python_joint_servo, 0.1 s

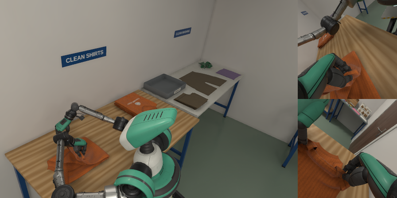R joints 83 20 -40 61 75 -87 -38, 655 -92 958, 0 1 -100, 38 92 1, 0, tips 16 37 124, 23 52 126, 3 52 126, -12 47 122, -28 49 109. L joints 96 29 -74 89 115 -80 -52, 476 -12 956, -1 -1 -100, 37 93 -1, 1, tips 15 -36 125, 23 -52 126, 3 -53 126, -13 -48 121, -28 -49 109. Torso joints 182. Base. Camera -82 810 1964, 19 -84 -51, -95 -28 11
right.servo_j([1.457, 0.344, -0.701, 1.071, 1.314, -1.515, -0.663])
right.gripper.move(0.000)
right.move_thumb(0.016, 0.037, 0.124)
right.move_index(0.023, 0.052, 0.126)
right.move_middle(0.003, 0.052, 0.126)
right.move_ring(-0.012, 0.047, 0.122)
right.move_little(-0.028, 0.049, 0.109)
left.servo_j([1.677, 0.505, -1.283, 1.546, 2.000, -1.402, -0.913])
left.gripper.move(0.001)
left.move_thumb(0.015, -0.036, 0.125)
left.move_index(0.023, -0.052, 0.126)
left.move_middle(0.003, -0.053, 0.126)
left.move_ring(-0.013, -0.048, 0.121)
left.move_little(-0.028, -0.049, 0.109)
torso.move(0.182)
base.move(0.000, 0.000, 0.000)

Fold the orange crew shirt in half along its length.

right.servo_j([1.439, 0.301, -0.720, 1.029, 1.289, -1.463, -0.679])
right.move_thumb(0.019, 0.068, 0.110)
right.move_index(0.019, 0.033, 0.118)
right.move_middle(0.005, 0.042, 0.121)
right.move_ring(-0.012, 0.048, 0.122)
left.servo_j([1.634, 0.542, -1.288, 1.545, 1.983, -1.399, -0.967])
left.gripper.move(0.000)
left.move_thumb(0.019, -0.069, 0.110)
left.move_index(0.019, -0.033, 0.117)
left.move_middle(0.004, -0.043, 0.120)
